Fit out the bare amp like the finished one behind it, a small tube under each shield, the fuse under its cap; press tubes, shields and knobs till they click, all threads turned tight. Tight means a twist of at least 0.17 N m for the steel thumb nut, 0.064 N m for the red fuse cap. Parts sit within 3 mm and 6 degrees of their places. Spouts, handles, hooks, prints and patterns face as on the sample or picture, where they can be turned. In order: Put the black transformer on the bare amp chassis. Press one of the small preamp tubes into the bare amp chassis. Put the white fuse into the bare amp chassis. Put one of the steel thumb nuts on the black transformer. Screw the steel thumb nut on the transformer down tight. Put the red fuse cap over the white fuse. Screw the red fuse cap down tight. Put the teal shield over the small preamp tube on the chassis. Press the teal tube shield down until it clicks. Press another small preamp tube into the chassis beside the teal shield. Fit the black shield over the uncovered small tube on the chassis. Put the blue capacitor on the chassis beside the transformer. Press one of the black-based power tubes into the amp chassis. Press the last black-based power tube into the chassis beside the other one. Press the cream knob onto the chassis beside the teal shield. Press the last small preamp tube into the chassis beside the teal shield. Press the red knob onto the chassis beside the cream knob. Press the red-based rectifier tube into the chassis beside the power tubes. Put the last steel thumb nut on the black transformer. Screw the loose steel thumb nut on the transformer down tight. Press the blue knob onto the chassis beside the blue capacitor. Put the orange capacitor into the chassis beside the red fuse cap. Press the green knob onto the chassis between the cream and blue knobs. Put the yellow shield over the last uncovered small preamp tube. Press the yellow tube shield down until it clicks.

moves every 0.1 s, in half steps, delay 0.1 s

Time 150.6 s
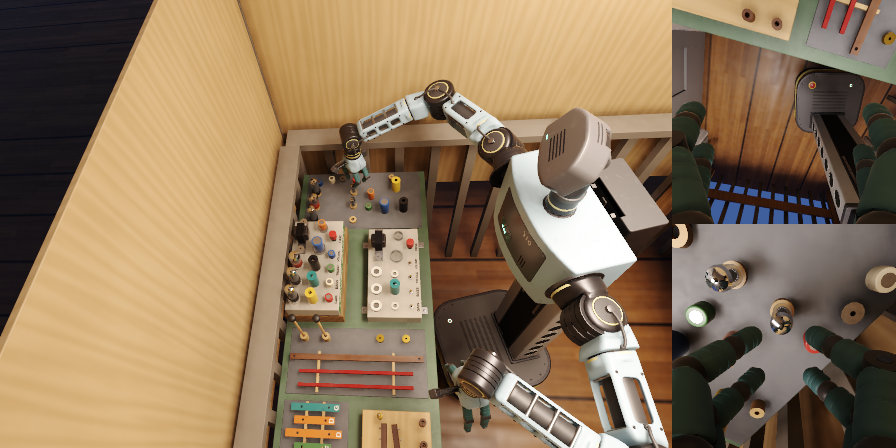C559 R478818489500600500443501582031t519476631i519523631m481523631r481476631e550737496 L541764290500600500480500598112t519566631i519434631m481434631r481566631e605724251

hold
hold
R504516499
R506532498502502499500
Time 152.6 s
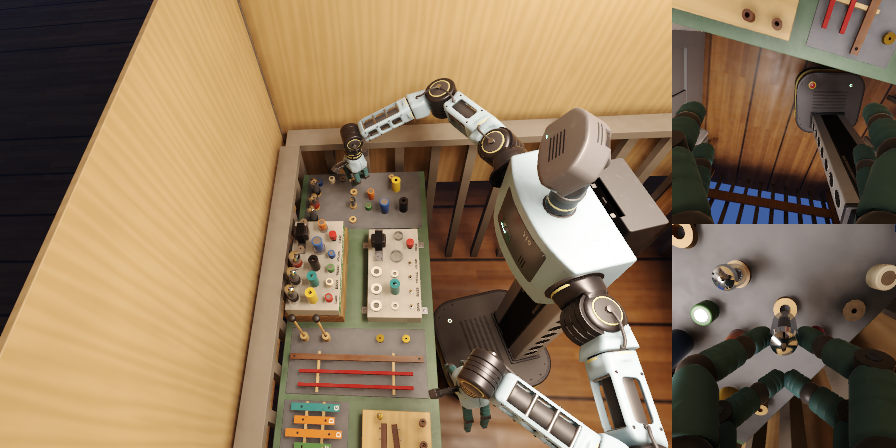C559 R479812487500600501443499582015t519484631i519516631m481506627r481494627e552735497 L541764290500600500480500598112t519566631i519434631m481434631r481566631e605724251

R535416408
R545446380
R552472356
R558486340
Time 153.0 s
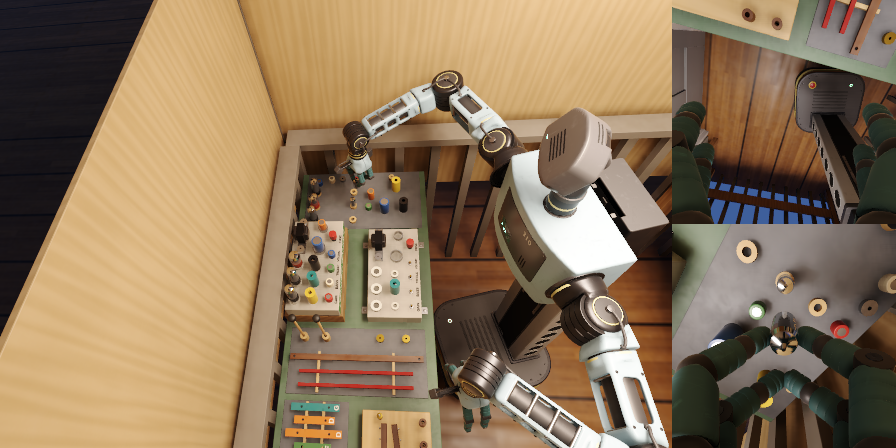C559 R485801470500600501443499582015t519484631i519516631m481506627r481494627e554732499 L541764290500600500480500598112t519566631i519434631m481434631r481566631e605724251

R562492333e468514485
R563494330e455522476
R563494328e442526467
R565496328e430536455
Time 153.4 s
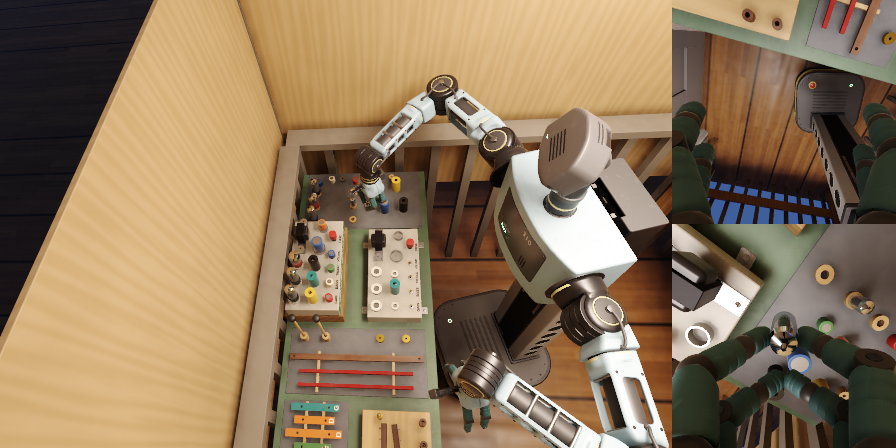C559 R494800443500600501443499582015t519484631i519516631m481506627r481494627e548735495 L541764290500600500480500598112t519566631i519434631m481434631r481566631e605723251

R565496328498500499500e421548438
R563496330e414550424
R563498337
R558504346
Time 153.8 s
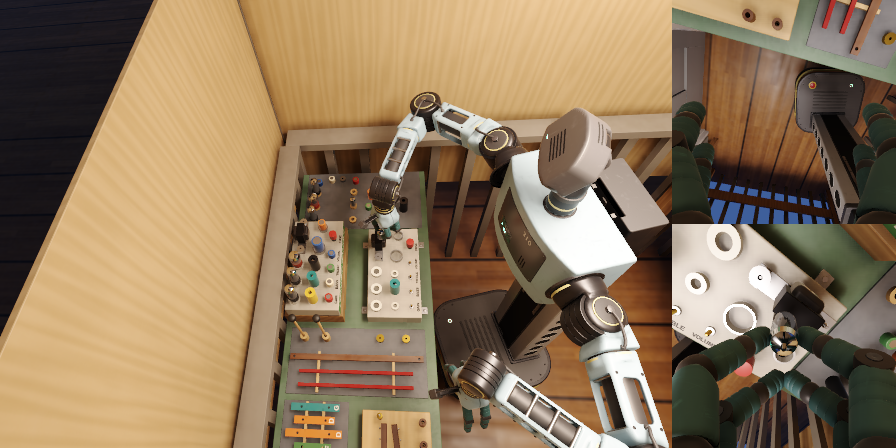C559 R504800415500600501443499582015t519484631i519516631m481506627r481494627e535743484 L541765290500600500480500598112t519566631i519434631m481434631r481566631e605724251

R548530375
R537558407
R524570447
R514566477
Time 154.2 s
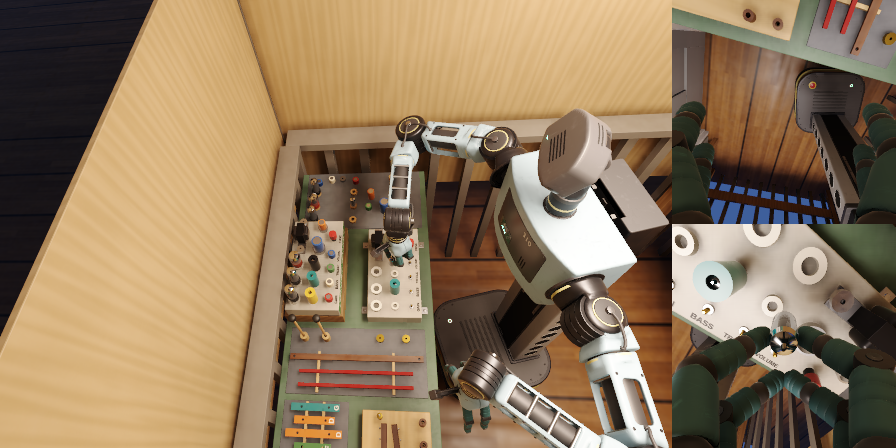C559 R510807397500600501443499582015t519484631i519516631m481506627r481494627e527750471 L541765290500600500480500598112t519566631i519434631m481434631r481566631e605724251

R506544494
R502524501
hold
hold
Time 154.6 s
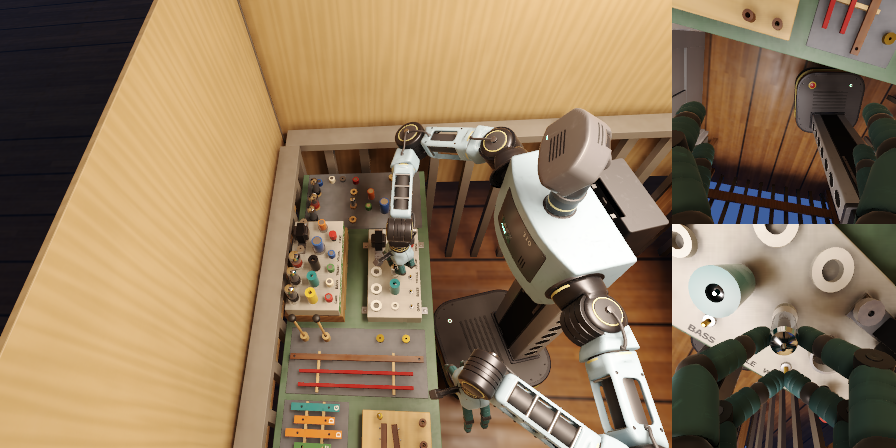C559 R511812396500600501443500582015t519484631i519516631m481506627r481494627e527753470 L541764290500600500480500598112t519566631i519434631m481434631r481566631e605724251

hold
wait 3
R501498504
hold
hold
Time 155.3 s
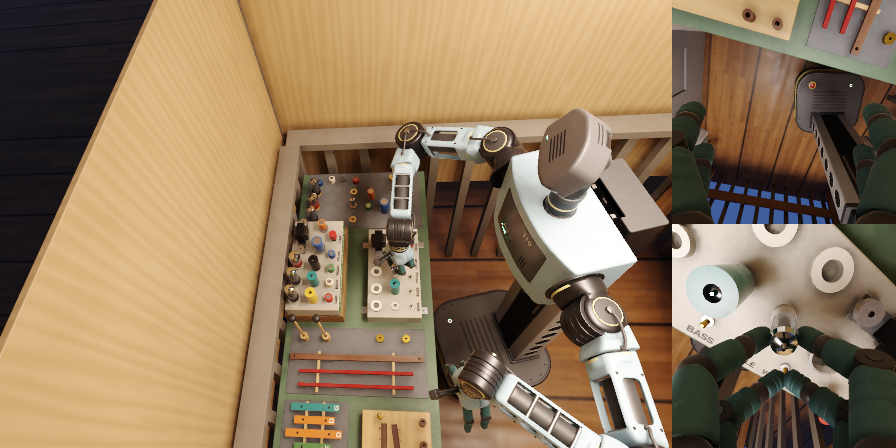C559 R511812396500600500443500582015t519484631i519516631m481506627r481494627e527753471 L541765290500600500480500598112t519566631i519434631m481434631r481566631e605724251

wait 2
R503502503
R503506503
R505510503
R502512501
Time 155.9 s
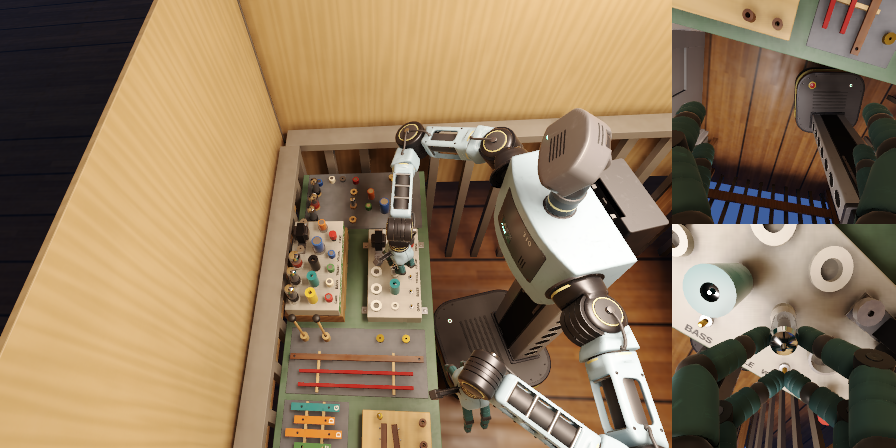C559 R511813397500600501443500582015t519484631i519516631m481506627r481494627e528753471 L541765290500600500480500598112t519566631i519434631m481434631r481566631e605724251

R502514501
R502512501
R502508501
hold
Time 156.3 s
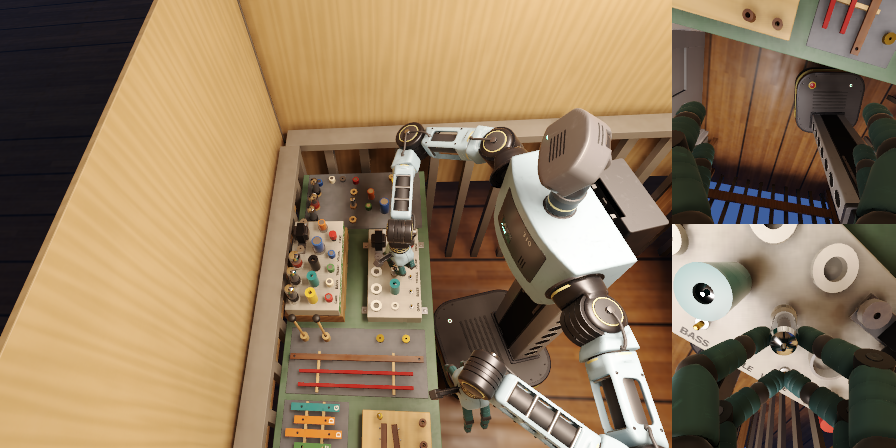C559 R511815397500600501443500582015t519484631i519516631m481506627r481494627e528754471 L541765290500600500480500598112t519566631i519434631m481434631r481566631e605724251

hold
R501500502
hold
hold
R502500501t500519491i500472486m500483491r500517490
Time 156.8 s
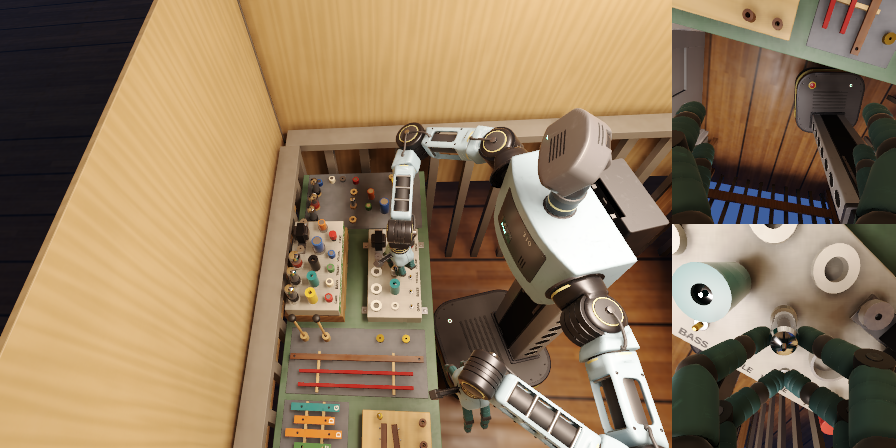C559 R511816397500600500443500582015t519484631i519516631m481506627r481494627e528754471 L541765290500600500480500598112t519566631i519434631m481434631r481566631e605724251

R502502501t500529482i500458470m500470477r500531476
R502510501t500533478i500454462m500465470r500535469
R501516502t500533479i500452461m500465470r500535469
R502522501t500532480
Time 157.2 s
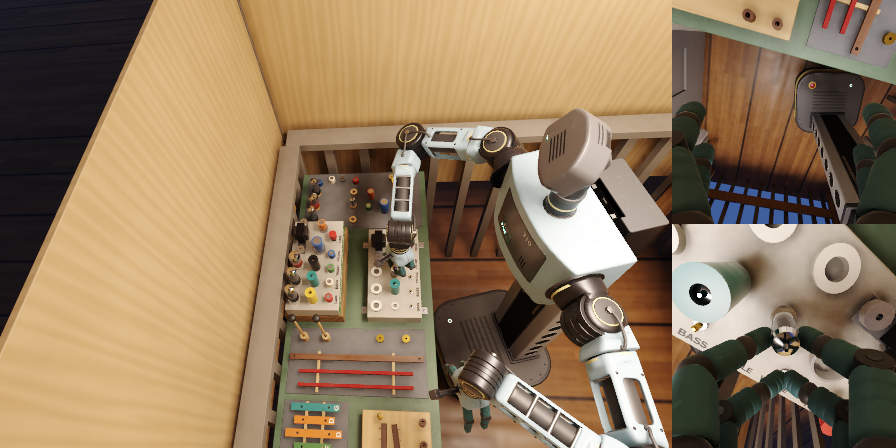C559 R511816397500600500443500582013t519487629i519516631m481505626r481495627e528754471 L541764290500600500480500598112t519566631i519434631m481434631r481566631e605724251

R502528501
hold
hold
hold
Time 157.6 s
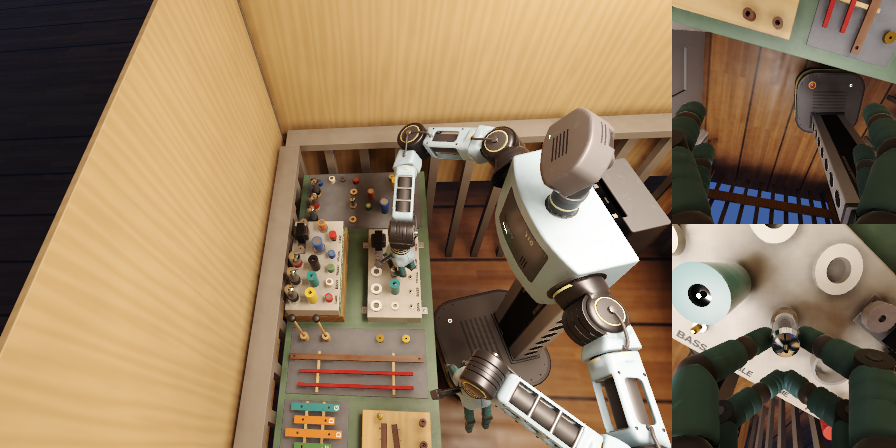C559 R511817396498600500443499582013t519487629i519516631m481505626r481495627e528754471 L542764290500600500480500598112t519566631i519434631m481434631r481566631e605724251

hold
R501510504
R501498504t500525486i500460474m500472479r500528478
R499494502t500509496i500485494m500489494r500511494
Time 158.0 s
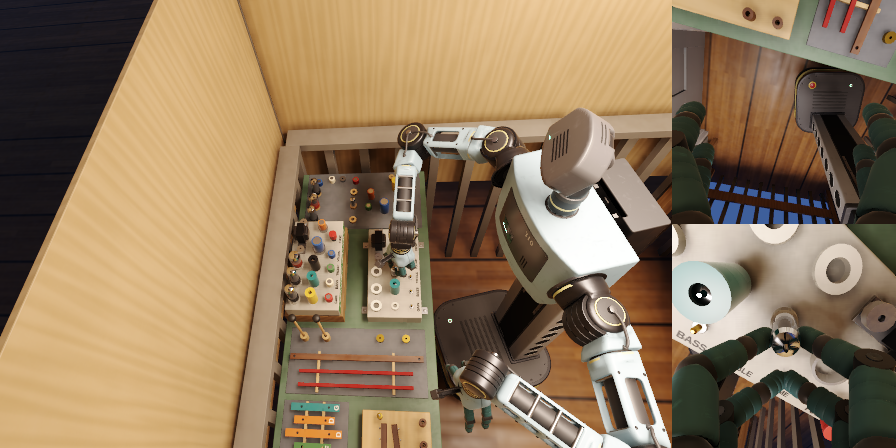C559 R511817396498600500443499582013t519486629i519516631m481505627r481495627e528754471 L541765290500600500480500598112t519566631i519434631m481434631r481566631e605724251

R501494502t500499500i500501500m500501500r500499500
R501494502t500498500i500504500m500503500r500497500
R502494501t500496500i500505500m500505500r500496500
R501494502t500494500i500506500m500510502r500489502
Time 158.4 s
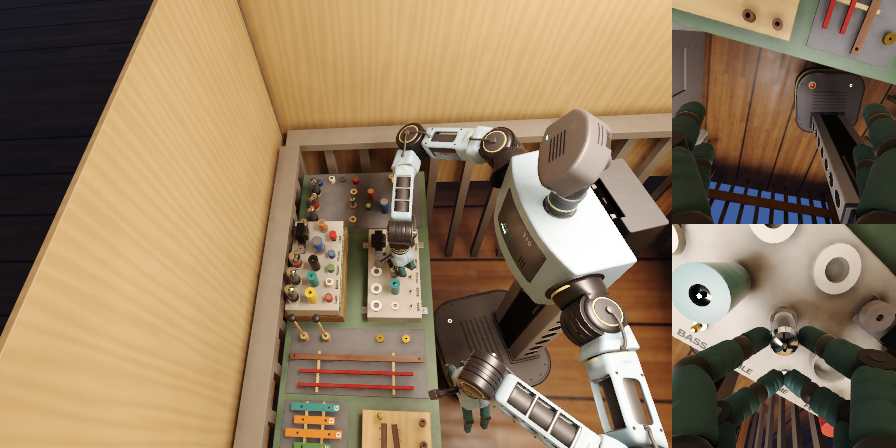C559 R511816397500600501443500582020t519482630i519519631m481508627r481492627e528754471 L541764290500600500480500598112t519566631i519434631m481434631r481566631e605724251

R502492501t500493501i500504500m500512503r500488503
R501474504t500497501i500502500m500511503r500489503
R502454508t500494501i500505500m500513502r500488502
R506428525t500494500i500506500m500511501r500489501
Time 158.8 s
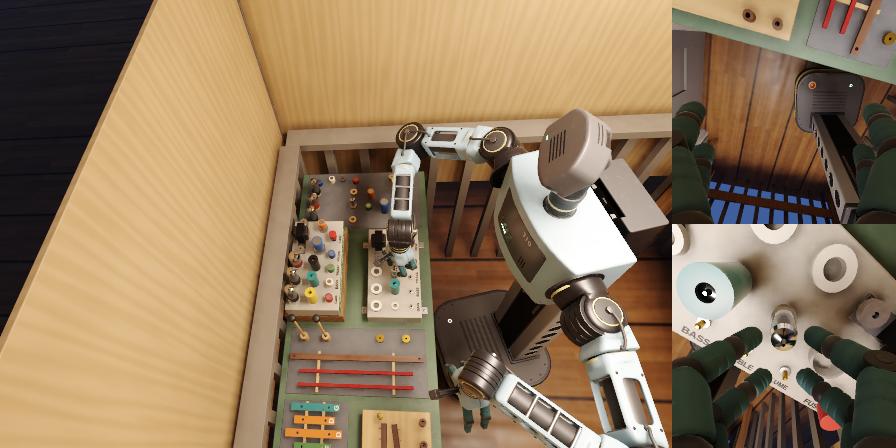C559 R511812397500600500443500582031t519476631i519523631m481521630r481480630e528753471 L541764290500600500480500598112t519566631i519434631m481434631r481566631e605724251

R511418549t500495500i500506500m500508501
R515438583
R522470613
R526504639
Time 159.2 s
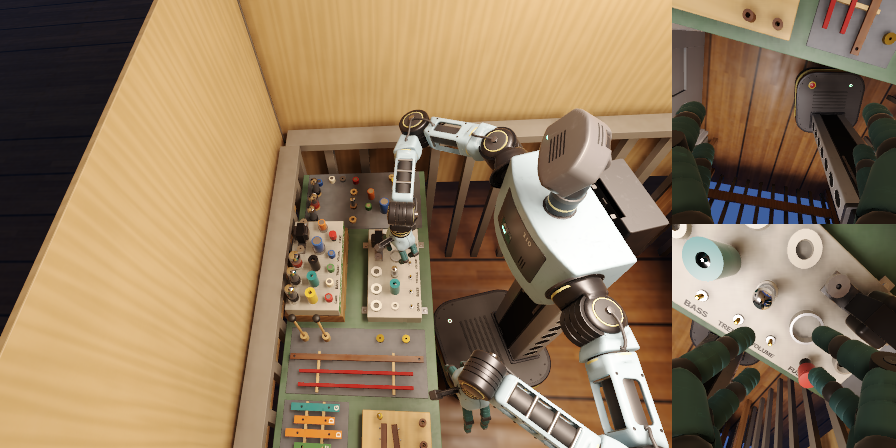C559 R513802408500600500443500582041t519471631i519529631m481528631r481472631e533746482 L541765290500600500480500598112t519566631i519434631m481434631r481566631e605724251

R528522653500498500500m500501500
R530532660
R531536662
R531536662
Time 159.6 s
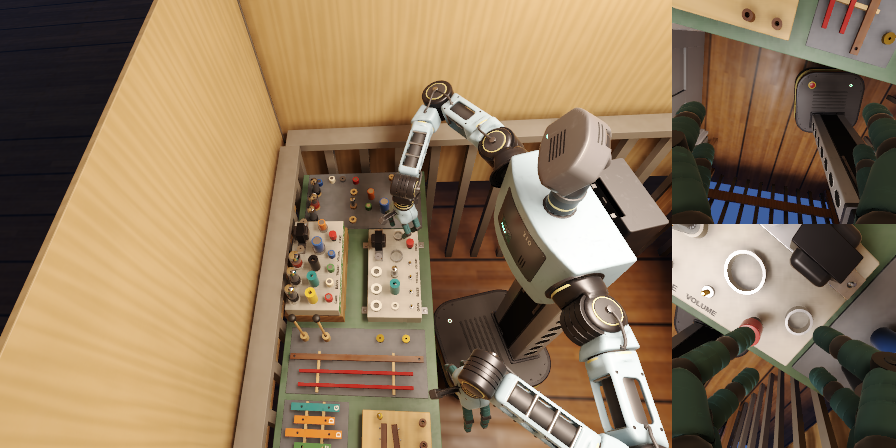C559 R517806433500600499443500582042t519471631i519529631m481529631r481472631e554734498 L541764290500600500480500598112t519566631i519434631m481434631r481566631e605724251

R530536660
R530534654
R526532640
R520534607
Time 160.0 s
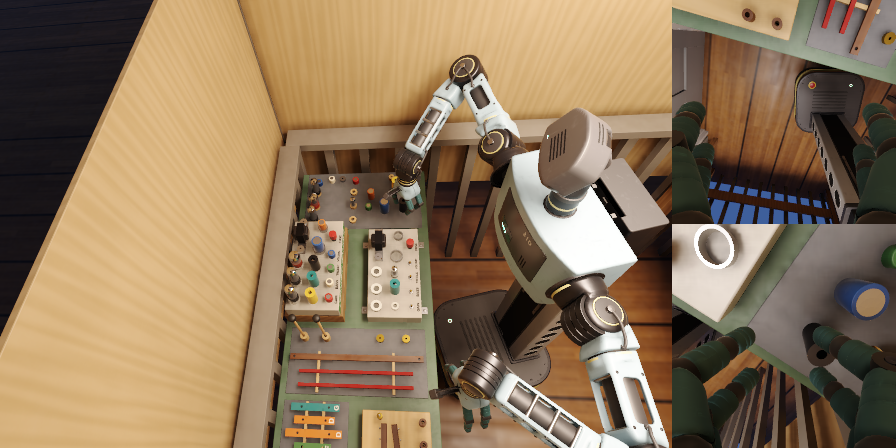C559 R521812456500600499443501582042t519471631i519529631m481529631r481472631e568723503 L541764290500600500480500598112t519566631i519434631m481434631r481566631e605724251

R513534569
R509526535
R504514513
hold
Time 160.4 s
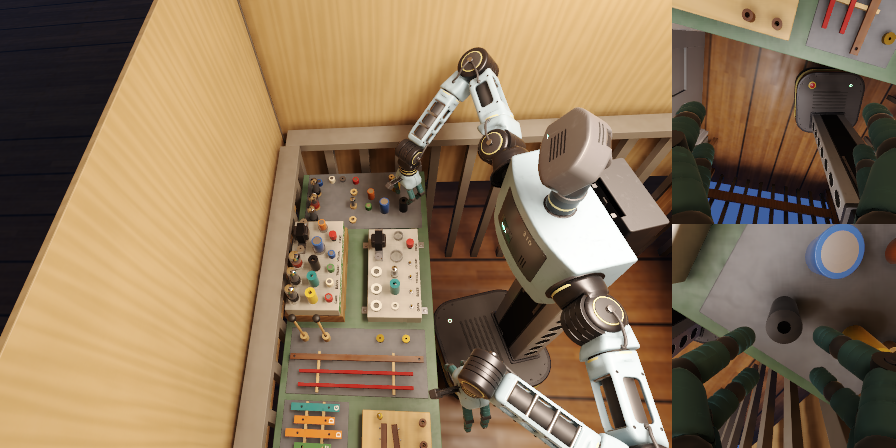C559 R523817467500600500443500582042t519471631i519529631m481529631r481472631e574717503 L541764290500600500480500598112t519566631i519434631m481434631r481566631e605724251

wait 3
R502500499
hold
R501500498
hold
hold
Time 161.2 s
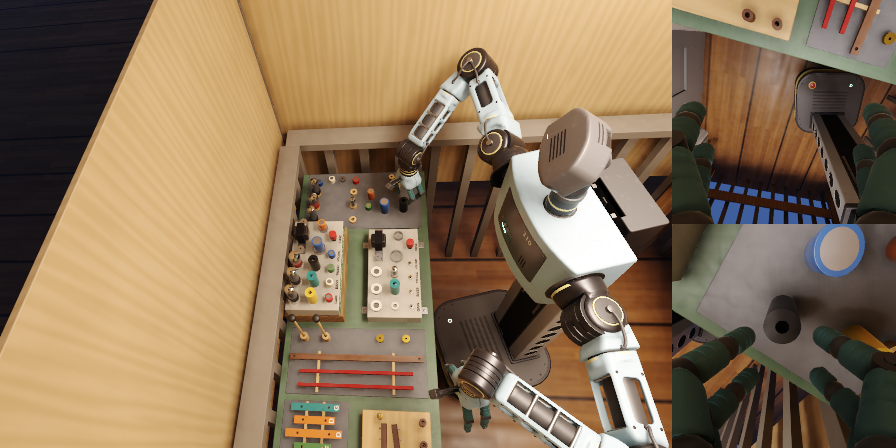C559 R523817467500600500443500582042t519471631i519529631m481529631r481472631e574718503 L541764290500600500480500598112t519566631i519434631m481434631r481566631e605724251

hold
R504514499
R506526498
R506538498
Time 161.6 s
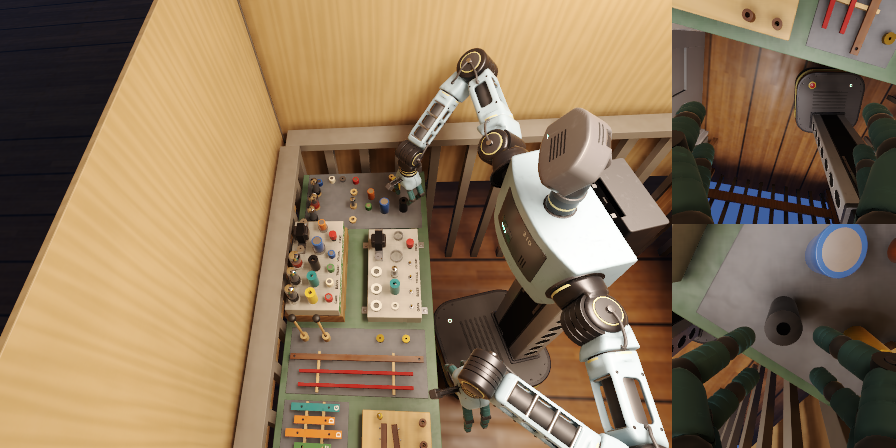C559 R524819467500600500443500582042t519471631i519529631m481529631r481472631e573719503 L541764290500600500480500598112t519566631i519434631m481434631r481566631e605724251

R504538499500500500500t500504500i500495500m500495500r500505500
R504530501
R502518501t500505500i500495500m500495500
R502508499t500504500i500495500m500495500r500504500
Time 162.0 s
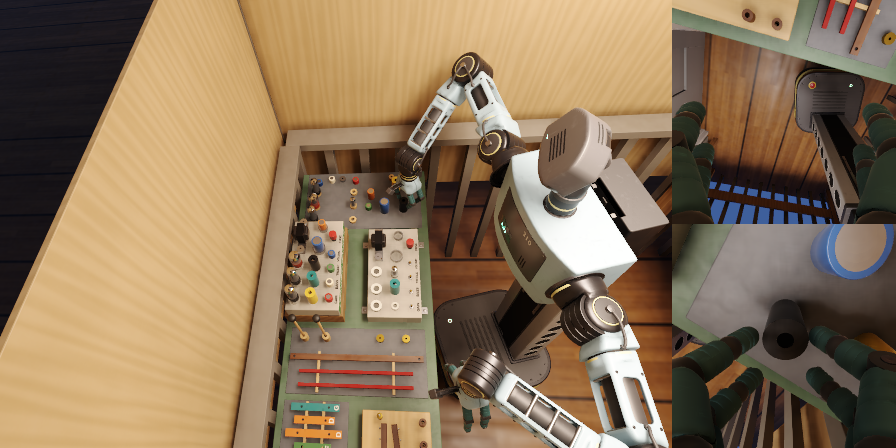C559 R524824467500600500443500582035t519475631i519526631m481525631r481475631e571721503 L541764290500600500480500598112t519566631i519434631m481434631r481566631e605724251

Rt500504500i500495500m500495500r500504500
Rt500502499i500497499m500497499
Rt500505499i500491498m500492498r500508498
R502498499t500509497i500485495m500487495r500513495
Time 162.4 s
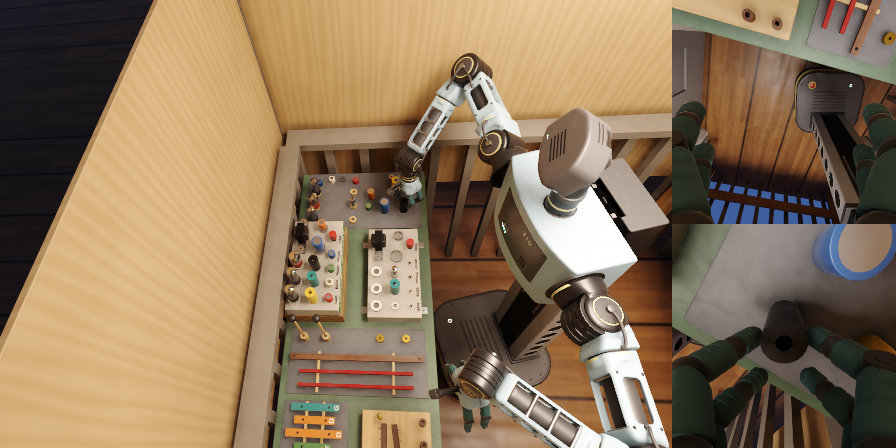C559 R524825467500600500443500582029t519478631i519523631m481520630r481480631e570721503 L541764290500600500480500598112t519566631i519434631m481434631r481566631e605724251

R502492499t500510497i500484494m500487495r500513495
R501474496t500511497i500483494m500489496r500511496
R499452484e517490501
R491440444t500511497m500497500r500503500e500508500
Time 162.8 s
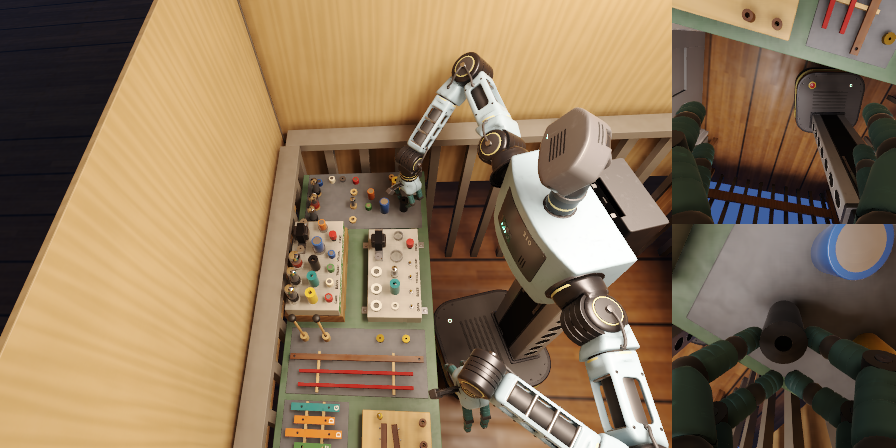C559 R524822466500600500443500582026t519479630i519521631m481507626r481493626e572720503 L541764290500600500480500598112t519566631i519434631m481434631r481566631e605724251

R484438400i500484495m500499500r500501500
R478440365t500510497i500485495m500500501r500500501
R474440345r500501500
R471440337i500484494m500499499
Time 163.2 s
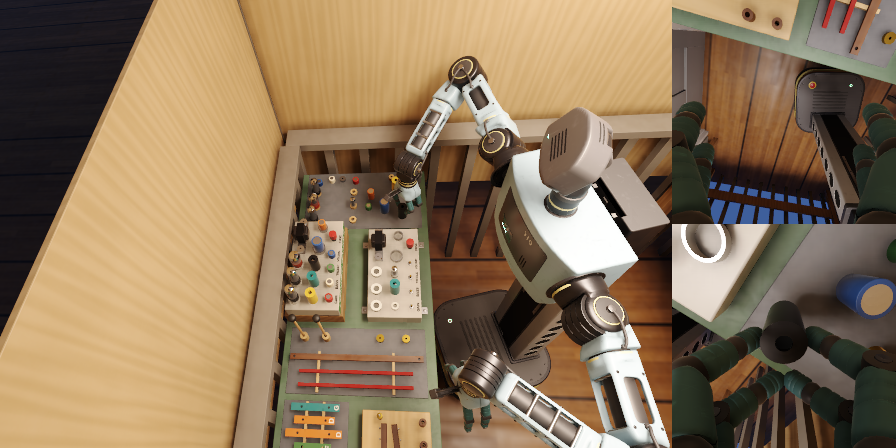C559 R520812447500600500443500582026t519479630i519521631m481507627r481492627e564727502 L541764290500600500480500598112t519566631i519434631m481434631r481566631e605723251

R473440335t500511497i500483495m500498499r500502499
R475442334
R475442334
R476444338e368556383
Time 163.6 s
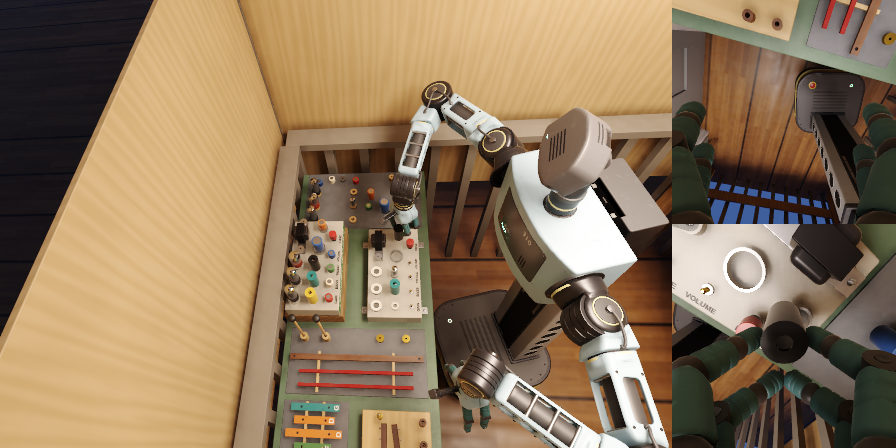C559 R516803423500600501443500582026t519479630i519522631m481507627r481493627e548738495 L541764290500600500480500598112t519566631i519434631m481434631r481566631e605723251

R477448350
R483470382498500501500
R490492419
R497504457
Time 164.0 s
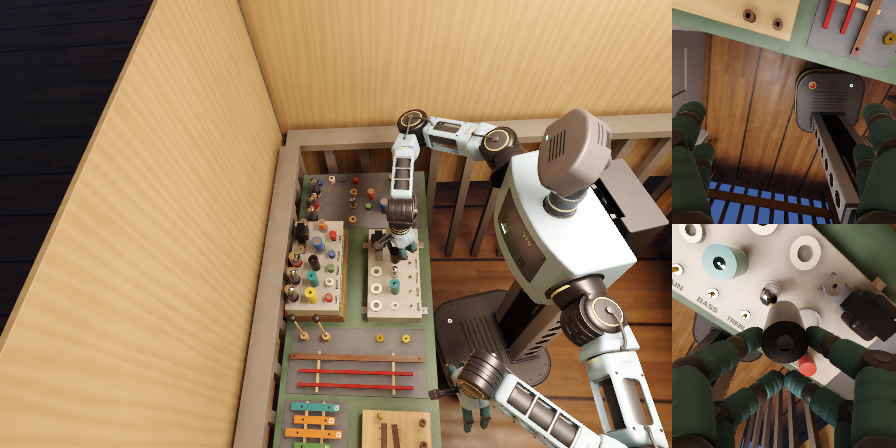C559 R511796399500600501443500582026t519479630i519522631m481507627r481493627e527746473 L541765290500600500480500598112t519566631i519434631m481434631r481566631e605724251

hold
hold
hold
hold
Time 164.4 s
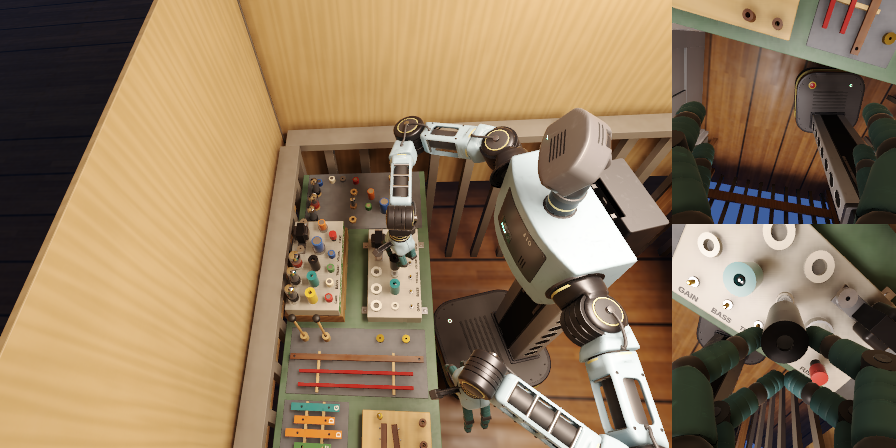C559 R511797396500600500443500582026t519479630i519522631m481507627r481493627e525747471 L541764290500600500480500598112t519566631i519434631m481434631r481566631e605724251

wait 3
R501500504
hold
R501498504
R503498503
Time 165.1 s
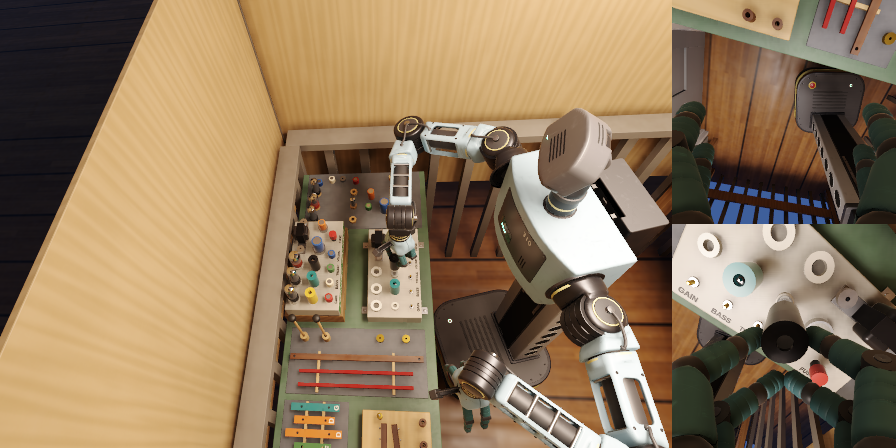C559 R511797396500600500443500582026t519479630i519522631m481507627r481493627e526747471 L541765290500600500480500598112t519566631i519434631m481434631r481566631e605724251

hold
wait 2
R501502502
R500506500
R500514500
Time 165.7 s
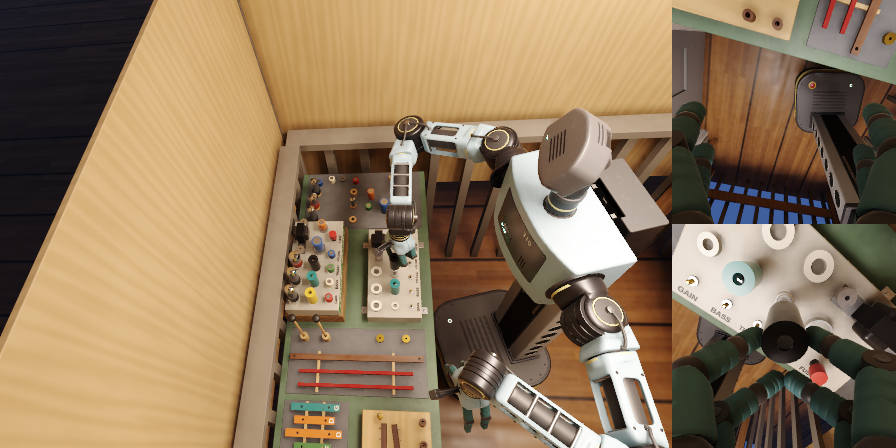C559 R511797397500600500443500582026t519479630i519522631m481507627r481493627e526747472 L541765290500600500480500598112t519566631i519434631m481434631r481566631e605724251

R500522500
R501530502
R502536501
R502544501
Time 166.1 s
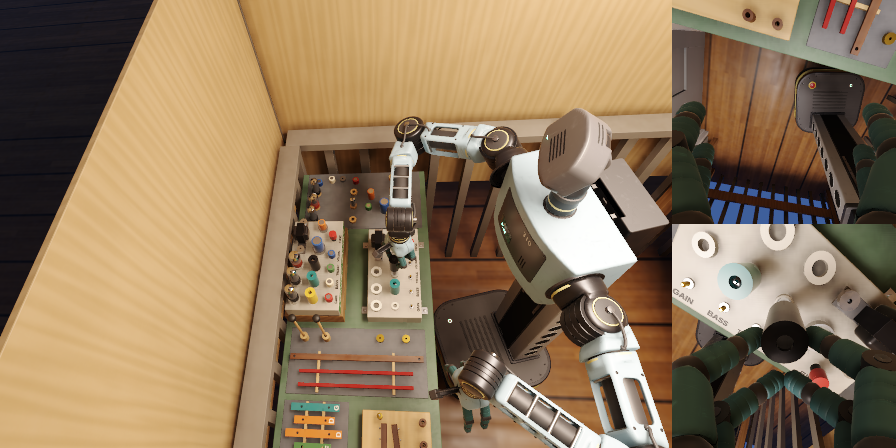C559 R511801396500600500443500582026t519479630i519522631m481507627r481493627e526749471 L541765290500600500480500598112t519566631i519434631m481434631r481566631e605724251

R502550501t500510497i500482493
R502546501
R502538501
R501528502
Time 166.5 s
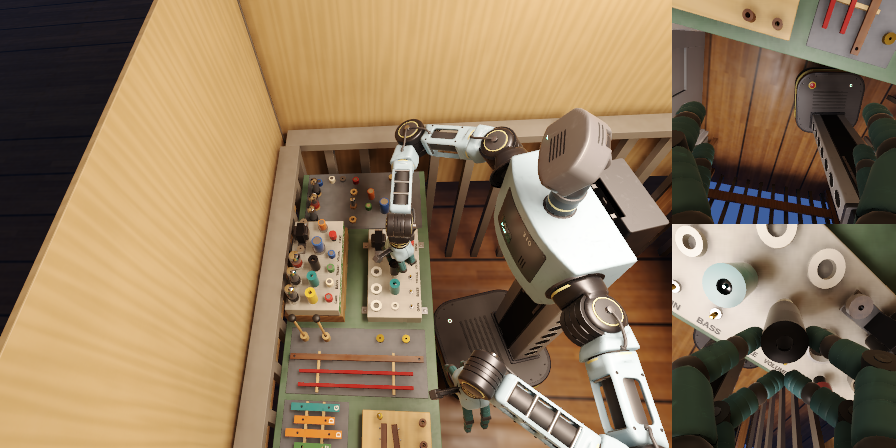C559 R511808396500600500443500582026t519479630i519522631m481507627r481493627e527751471 L541765290500600500480500598112t519566631i519434631m481434631r481566631e605724251

R501520502
R501512502
R502506501
hold
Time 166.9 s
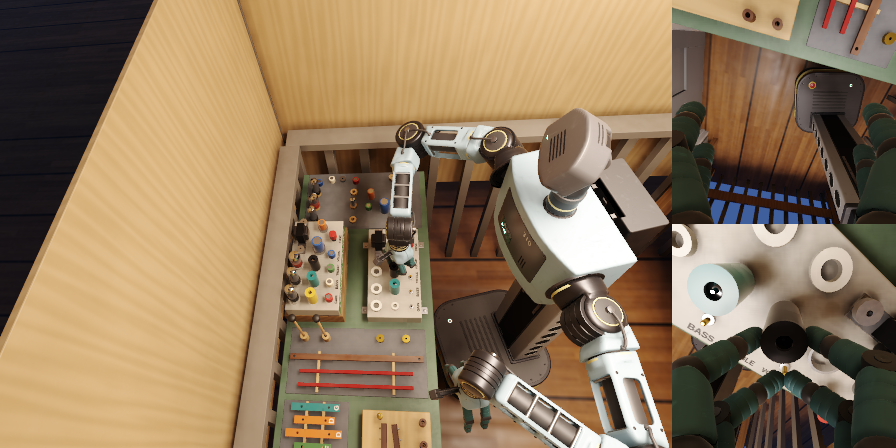C559 R511812396500600500443500582026t519479630i519521631m481507627r481493627e528752471 L541765290500600500480500598112t519566631i519434631m481434631r481566631e605724251

hold
hold
Rt500519493i500470486m500486493r500514493
R501502502t500530485i500456471m500472480r500528480
R501504502t500534480i500451463m500468473r500532473
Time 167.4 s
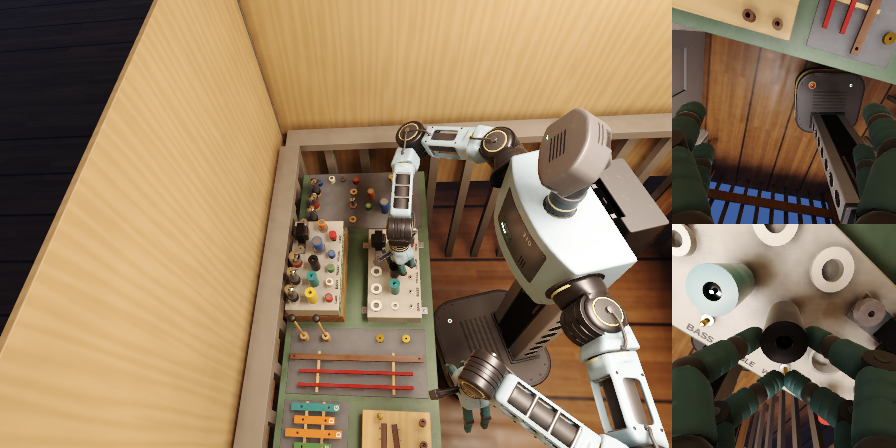C559 R511812396500600500443500582025t519480630i519521631m481505626r481494626e528753471 L541765290500600500480500598112t519566631i519434631m481434631r481566631e605724251

R502506501t500535480i500450461m500468472r500532472
R502510501t500534481m500468473
R502514501r500532473
R502516501
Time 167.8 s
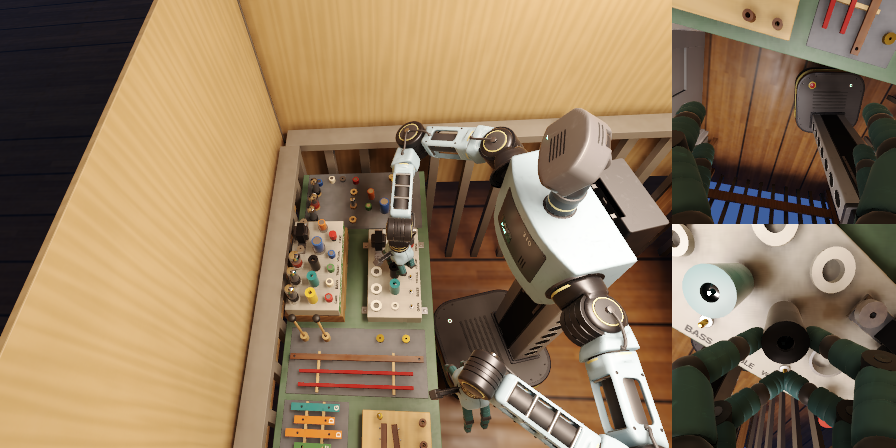C559 R511814396500600500443500582024t519481630i519521631m481504626r481495626e528753471 L541765290500600500480500598112t519566631i519434631m481434631r481566631e605724251

R501518502
R501522502
R501526502
R501524502t500534480i500450463
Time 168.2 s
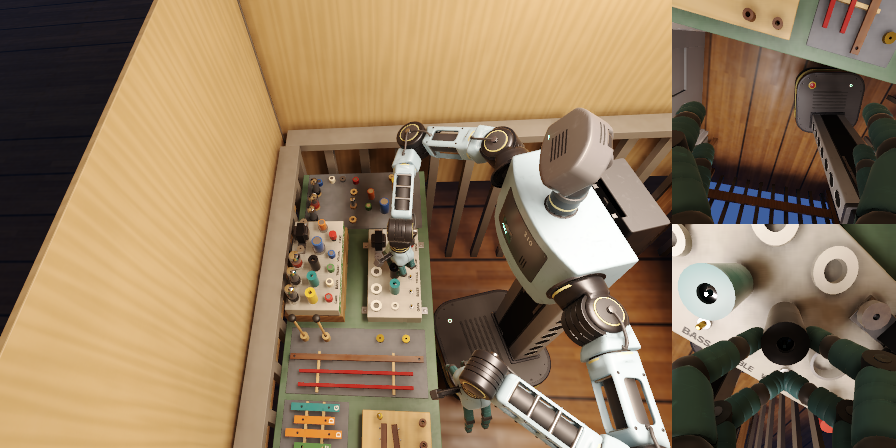C559 R511815396499600499443500582024t519481629i519521630m481504626r481495626e528753471 L542764290500600500480500598112t519566631i519434631m481434631r481566631e605723251

hold
hold
hold
hold
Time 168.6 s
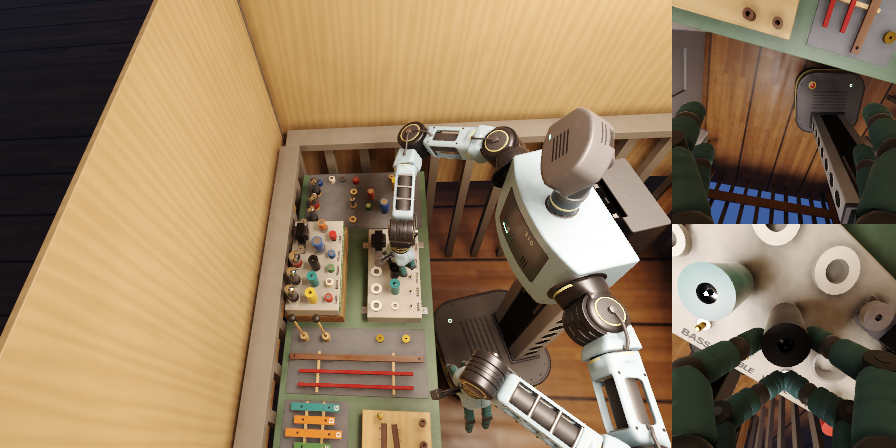C559 R511815396498600499443500582024t518482629i519522631m481504626r481495626e528754471 L542764290500600500480500598112t519566631i519434631m481434631r481566631e605723251

R499506504
R499494504t500526488i500458475m500474481r500526481
R499492502t500509497i500484495m500490495r500510495
R499492502t500499500i500501500m500501500r500499500
R501492502t500497500i500503500m500503500r500497500
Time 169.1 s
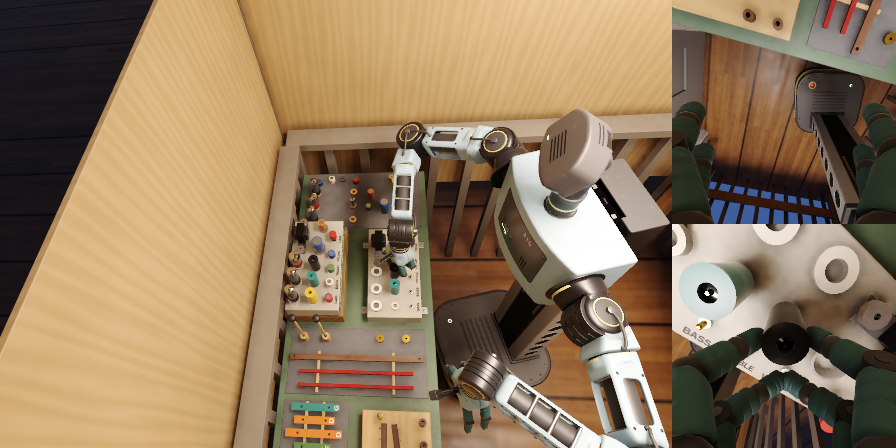C559 R511814396500600500443500582026t518480629i519522631m481505626r481494626e528753471 L541765290500600500480500598112t519566631i519434631m481434631r481566631e605724251

R501492502t500496500i500505500m500505500r500496500
Rt500493501i500507500m500515503r500485503
R501492502t500491501i500505500m500517504r500483504
R501476504t500496501i500502500m500515503r500485503
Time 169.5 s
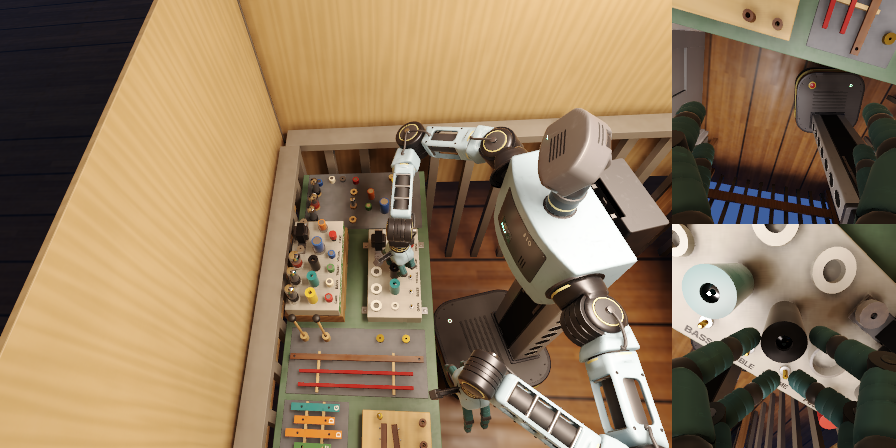C559 R511813396500600500443500582040t518472630i519528631m481517629r481483629e528753471 L541764290500600500480500598112t519566631i519434631m481434631r481566631e605724251

R501456510t500498501i500502500m500512502r500488502
R502438533m500508501r500492501
R499432559t500499500
R497454593
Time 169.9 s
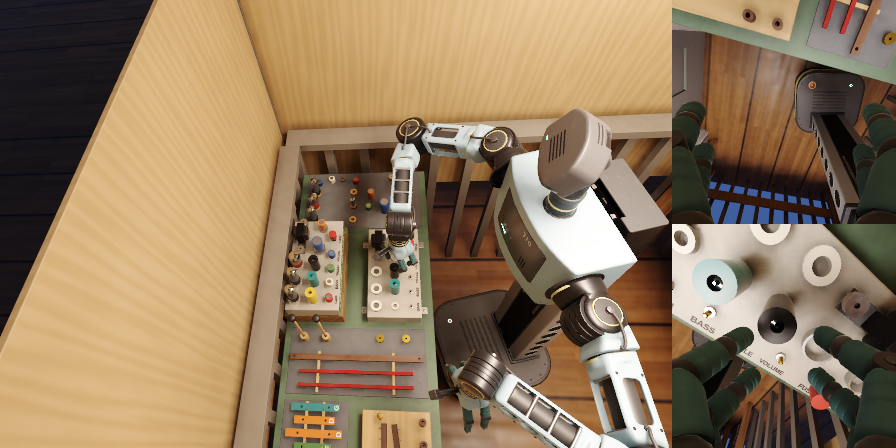C559 R511805400500600500443500582044t518470631i519530631m481529631r481471631e529749475 L541765290500600500480500598112t519566631i519434631m481434631r481566631e605724251

R494482619m500502500r500498500
R492510638502500499500
R492524651
R491530655
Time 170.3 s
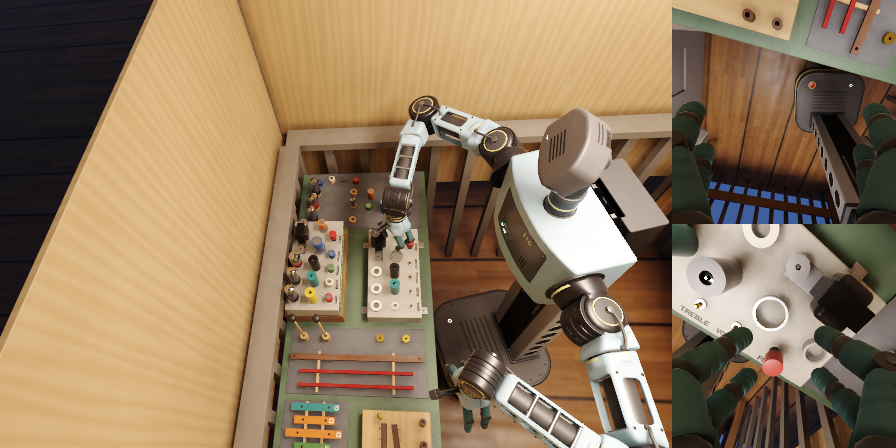C559 R509804421500600499443501582044t518470631i519530631m481530631r481470631e542741490 L541764290500600500480500598112t519566631i519434631m481434631r481566631e605724251

R492532657
R492532657
R491532657
R494530650
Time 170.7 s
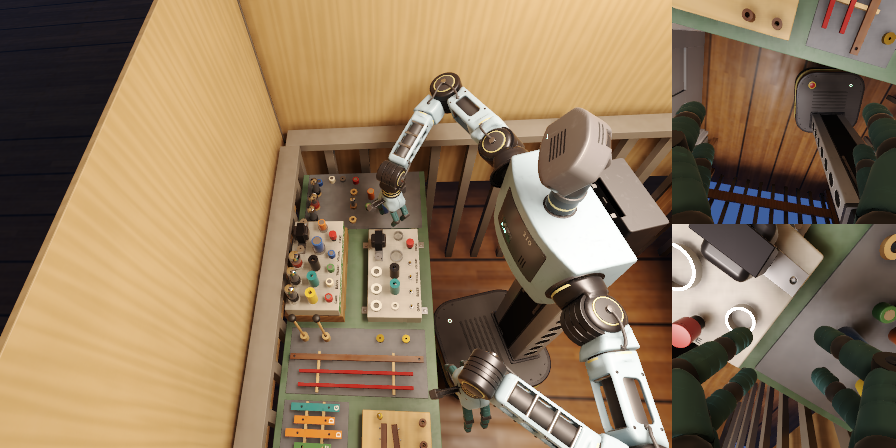C559 R508810447500600500443501582044t518469631i519530631m481530631r481470631e558731500 L541764290500600500480500598112t519566631i519434631m481434631r481566631e605724251

R493528636
R495530600
R498532563
R501524531
